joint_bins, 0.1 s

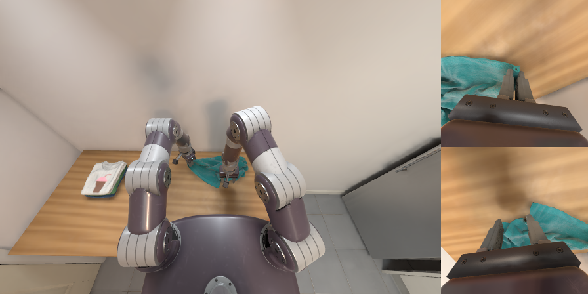R joints -25 47 8 115 1 10 26, 376 -42 906, -1 0 -100, 3 100 0, 50. L joints 1 58 18 77 0 28 -46, 513 194 859, -1 0 -100, 70 71 -1, 11. Torso joints 795. Base. Head 0 52. Camera 19 1 1664, 62 0 -79, 0 -100 0

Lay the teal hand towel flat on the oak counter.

125 132 127 123 128 130 139 144 128 128 128 128 128 128 128 15 128 128 128 128 128 128
